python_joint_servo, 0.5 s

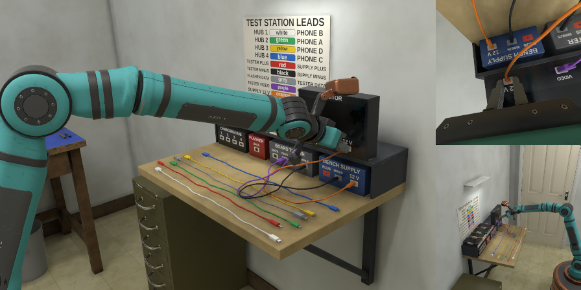R joints 19 18 89 40 21 -47, 974 -262 141, 84 -5 -55, 6 100 1, 20. Camera 67 -878 535, 59 74 -33, 77 -64 -7
arm.servo_j([0.334, 0.317, 1.560, 0.700, 0.368, -0.815])
arm.gripper.move(0.020)

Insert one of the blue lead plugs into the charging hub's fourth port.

arm.servo_j([0.353, 0.135, 1.740, 0.720, 0.453, -0.883])
arm.gripper.move(0.023)
